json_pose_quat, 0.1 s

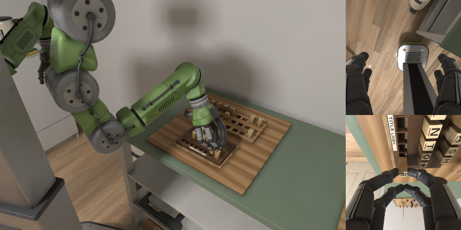R 244 -500 83, -21 -44 -87, 90 -43 0, 12, tips 19 -14 146, 18 14 146, -18 6 146, -18 -5 146. L 359 148 192, 0 0 -100, 0 -100 0, 126, tips 18 74 147, 18 -74 147, -18 -74 147, -18 74 147. Base. Camera -405 -518 665, 79 21 -58, 24 -97 -2
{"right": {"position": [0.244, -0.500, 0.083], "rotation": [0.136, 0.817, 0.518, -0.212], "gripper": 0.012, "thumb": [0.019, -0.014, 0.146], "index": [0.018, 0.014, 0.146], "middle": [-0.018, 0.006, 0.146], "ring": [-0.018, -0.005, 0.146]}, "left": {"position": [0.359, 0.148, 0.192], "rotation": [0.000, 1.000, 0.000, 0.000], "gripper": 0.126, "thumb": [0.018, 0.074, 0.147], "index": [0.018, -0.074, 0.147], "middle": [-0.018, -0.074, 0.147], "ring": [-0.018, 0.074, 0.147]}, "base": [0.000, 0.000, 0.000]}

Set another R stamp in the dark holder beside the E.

{"right": {"position": [0.244, -0.501, 0.080], "rotation": [0.135, 0.817, 0.518, -0.212], "gripper": 0.000, "thumb": [0.019, -0.009, 0.145], "index": [0.018, 0.006, 0.144], "middle": [-0.018, -0.002, 0.143], "ring": [-0.018, 0.003, 0.142]}}
